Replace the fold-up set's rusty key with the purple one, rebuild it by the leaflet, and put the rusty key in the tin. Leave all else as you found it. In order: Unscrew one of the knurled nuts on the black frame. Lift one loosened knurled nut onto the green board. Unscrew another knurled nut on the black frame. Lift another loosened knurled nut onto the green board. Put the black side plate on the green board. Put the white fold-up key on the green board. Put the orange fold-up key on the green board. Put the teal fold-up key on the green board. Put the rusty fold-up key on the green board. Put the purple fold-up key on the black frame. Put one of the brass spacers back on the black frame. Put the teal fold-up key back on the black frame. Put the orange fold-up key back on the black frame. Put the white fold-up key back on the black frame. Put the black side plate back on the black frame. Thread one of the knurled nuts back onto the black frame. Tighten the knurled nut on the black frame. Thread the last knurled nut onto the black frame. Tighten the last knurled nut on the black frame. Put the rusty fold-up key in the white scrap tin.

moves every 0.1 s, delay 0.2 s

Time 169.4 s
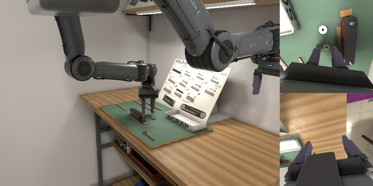C516 R613561449500600500551500414094e540514397 L508607529500600500401500484034e439538473

L500506500
hold
hold
L500500500500500500482
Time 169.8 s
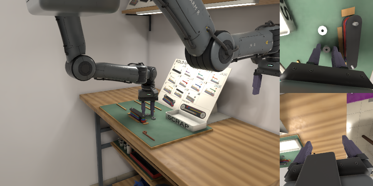C516 R613561449500600500551500414094e540514397 L508610529500600500401500484034e440538473

hold
hold
hold
hold
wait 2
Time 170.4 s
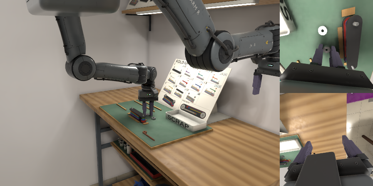C516 R613561449500600500551500414094e540514397 L508610529500600500401500484021e440538473

hold
L500487500
L499475500500496500500
L494476501500478500500
L489483502500459500500
